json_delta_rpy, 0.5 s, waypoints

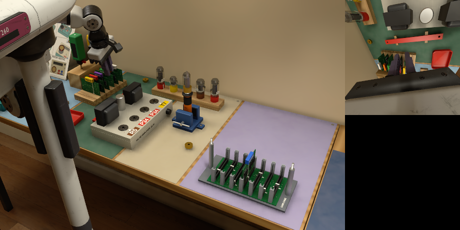R 683 2 167, 26 1 -96, -96 12 -26, 15. Base. Camera -398 -576 751, 80 25 -55, 27 -96 -4

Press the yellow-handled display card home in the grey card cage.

{"arm": {"position": {"x": 57.7, "y": 120.9, "z": -30.0}, "rotation": {"roll": 0.7, "pitch": 14.9, "yaw": -10.7}}, "base": {"forward": 0.1, "left": 0.0, "turn_left": 0.0}}
